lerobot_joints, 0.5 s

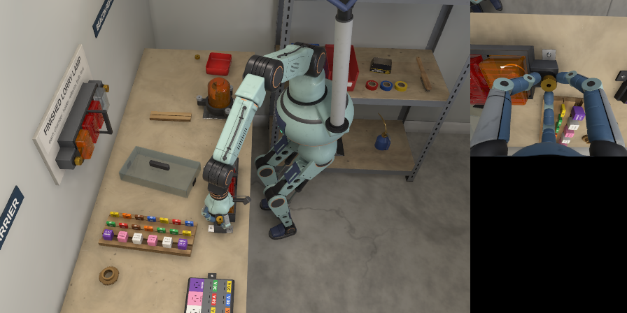R joints -48 54 64 -7 57 6, 414 480 66, 0 0 -100, 70 72 0, 31, tips 0 -23 146, 20 11 146, -20 12 146. Torso joints 271. Base. Camera 539 1276 1323, -14 -64 -76, -98 22 0
{"j1.pos": -47.8, "j2.pos": 53.7, "j3.pos": 64.1, "j4.pos": -7.3, "j5.pos": 56.8, "j6.pos": 5.6, "grip.pos": 22, "thumb_x.pos": 0.0, "thumb_y.pos": -23.3, "thumb_z.pos": 146.4, "index_x.pos": 20.3, "index_y.pos": 11.0, "index_z.pos": 146.0, "middle_x.pos": -20.1, "middle_y.pos": 12.1, "middle_z.pos": 146.1, "t1.pos": 271.2, "forward.pos": 0.0, "left.pos": 0.0, "turn_left.pos": 0.0}

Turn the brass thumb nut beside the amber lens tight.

{"j1.pos": -47.8, "j2.pos": 53.7, "j3.pos": 64.0, "j4.pos": -7.3, "j5.pos": 56.8, "j6.pos": 5.8, "grip.pos": 13, "thumb_x.pos": 0.0, "thumb_y.pos": -16.3, "thumb_z.pos": 145.5, "index_x.pos": 15.3, "index_y.pos": 8.4, "index_z.pos": 146.1, "middle_x.pos": -12.4, "middle_y.pos": 7.1, "middle_z.pos": 145.3, "t1.pos": 271.2, "forward.pos": 0.0, "left.pos": 0.1, "turn_left.pos": 0.0}
